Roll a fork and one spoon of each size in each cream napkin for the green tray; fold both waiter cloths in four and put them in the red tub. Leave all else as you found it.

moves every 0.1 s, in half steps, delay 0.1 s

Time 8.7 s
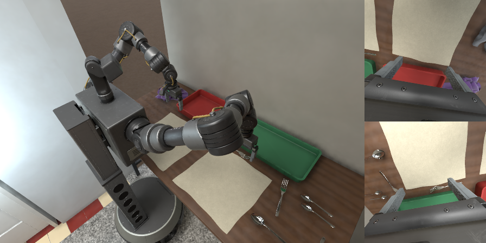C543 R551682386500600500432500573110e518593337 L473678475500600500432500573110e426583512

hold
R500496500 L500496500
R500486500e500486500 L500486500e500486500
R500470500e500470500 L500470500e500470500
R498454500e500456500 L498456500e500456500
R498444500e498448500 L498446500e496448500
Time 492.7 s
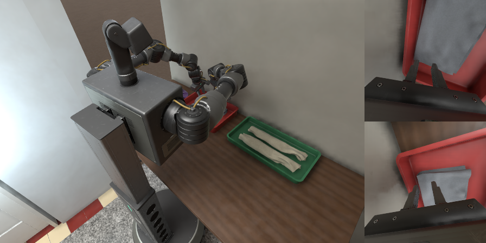C543 R550708507519596519430527434032e550616441 L517708542520596518430527434032e450611521

R470460472491500509500e510468493 L470460472491500511500
R478470478493500509503e510478495 L476470478492500507503
R487484487e506486500 L487482489
R496494494 L494494494498500502500
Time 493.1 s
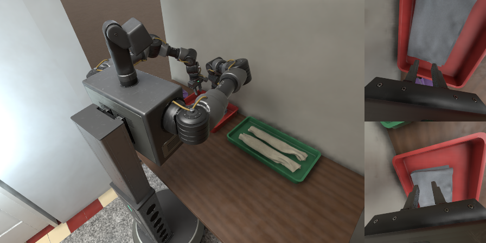C543 R544700502514598513429519432034e553610439 L511701536514598513428519433032e447605523

L500498500
hold
hold
hold
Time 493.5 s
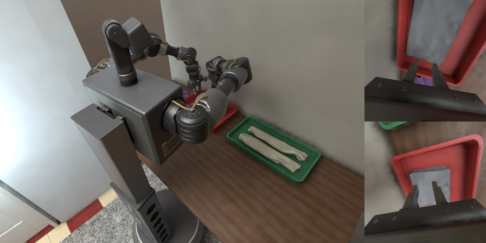C543 R544700501512598512428517432035e553609439 L511700536513598512428518433035e447604523

hold
R499496492498500500500 L490496505498498502500
R501494482 L479490512496494502503
R501488464496502502500 L459480521494490504500
R500486450496500504500 L444472528492486505505
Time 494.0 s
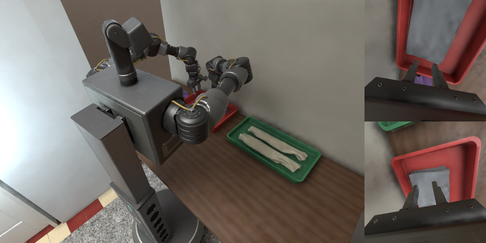C543 R544699500512599511428517432035e554608439 L509699537512599511429516432035e446603524

R501482440494500506500 L432466535492484507500
R501482434492500507500 L427466538490484507500
R503482434492500507500e539470465 L427468540491484509500
R505484431492500507500e539466463 L425470544492484507500
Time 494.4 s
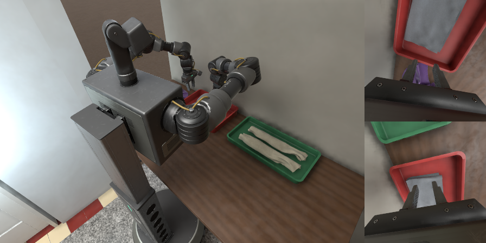C543 R544696490509599509428513432035e562606433 L498694543508599507435510425040e438599528

R511488433492496507500e541472459 L427478548494484506500
R513490433492494507500e541482457 L426484550494486504500
R519492432494492506500 L426490552494486504500
R519490434494494506500 L428490554496488504500
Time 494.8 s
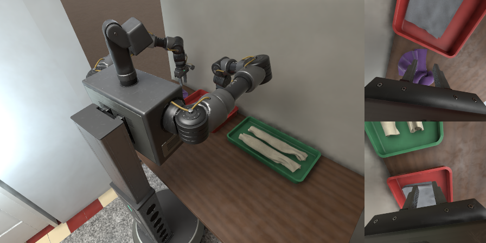C543 R545694477505600505429507430035e569601425 L484689551503600503443504418040e428596531

R519492434494494506500 L432492553496488504500
R516492441494494504500 L435492549498488504500
R515494453494494504500 L447494538498490502500
R510496467 L464496527
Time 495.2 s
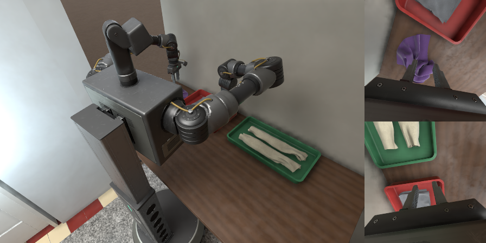C543 R549692465501600502432502427035e577599416 L471688561501600501450501414040e420596533

R505498484 L481498513498498500500
R502500494498498500500
hold
hold
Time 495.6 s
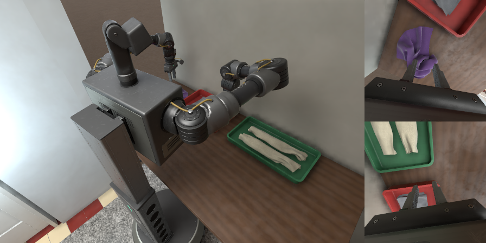C543 R550692461500600500433500426035e579599413 L466687565500600500452500412040e417595534

hold
L502502498502494500500
L504506498500488500497
L506512496500478500500
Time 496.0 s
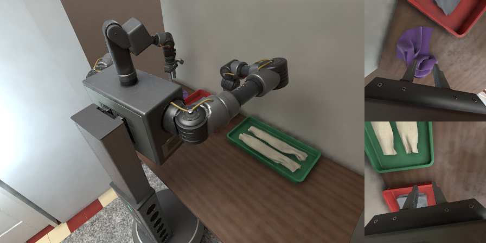C543 R550692461500600499433500426035e579599413 L466687565500600500452500412040e417595534

L510518495500470500500
L512520493500464500500
L511522491500462500500
L511522491500460500500
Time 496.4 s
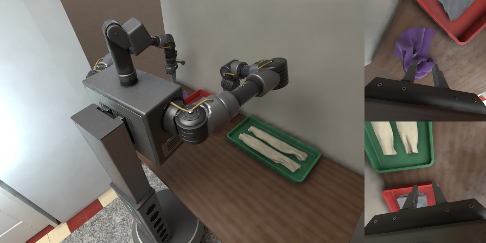C543 R550692461500600499433500426035e579599413 L468690564500600500468500405037e419598534

L511522491502460500500
L512522493502460500500
L514522493500460500497
L512524493500460500500
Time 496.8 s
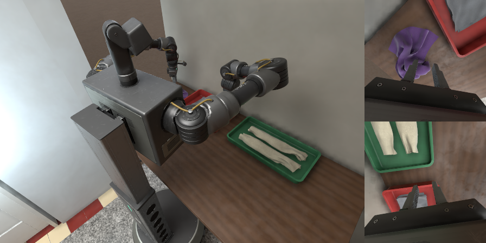C543 R550692461500600499433500426035e579599413 L470694562500600500494500400037e420602534

L513522491500462500496
L511522491500462500500
L514522493500460500500
L512524493500460500500
